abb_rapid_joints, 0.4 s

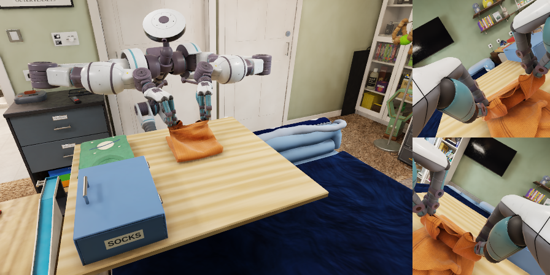R joints -30 111 69 132 35 -59 83, 735 -242 975, 46 7 -89, 89 0 46, 0, tips 21 47 153, 25 65 155, 6 60 154. L joints 128 34 -86 120 34 -66 78, 758 -99 973, 39 -23 -89, -84 31 -45, 0, tips 20 -49 154, 29 -65 155, 6 -62 153. Torso joints 270. Base. Camera 1649 -626 1407, -76 46 -46, 53 85 -2
T_ROB_R: MoveAbsJ [-29.7,110.5,69.3,132.5,34.6,-59.3,83.1], vmax, fine, tool0;
T_ROB_R: g_MoveTo 0.0;
T_ROB_R: Set_thumb [21.4,47.5,153.1];
T_ROB_R: Set_index [25.3,64.8,154.9];
T_ROB_R: Set_middle [6.1,60.2,154.4];
T_ROB_L: MoveAbsJ [128.0,33.5,-86.3,119.8,33.7,-66.4,78.0], vmax, fine, tool0;
T_ROB_L: g_MoveTo 0.0;
T_ROB_L: Set_thumb [19.5,-49.0,153.5];
T_ROB_L: Set_index [28.8,-64.7,155.5];
T_ROB_L: Set_middle [6.2,-61.8,152.6];
Set_torso [270.4];
Set_base [0.0,0.0,0.0];

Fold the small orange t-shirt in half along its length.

T_ROB_R: MoveAbsJ [-34.5,107.9,69.1,138.9,20.6,-62.6,90.5], vmax, fine, tool0;
T_ROB_R: Set_thumb [25.2,75.4,141.9];
T_ROB_R: Set_index [28.8,44.3,146.1];
T_ROB_R: Set_middle [6.6,50.9,149.7];
T_ROB_L: MoveAbsJ [124.6,35.2,-87.9,126.5,21.8,-69.6,84.2], vmax, fine, tool0;
T_ROB_L: Set_thumb [24.7,-79.9,140.4];
T_ROB_L: Set_index [28.9,-42.1,145.3];
T_ROB_L: Set_middle [6.6,-55.8,149.6];
Set_torso [269.1];
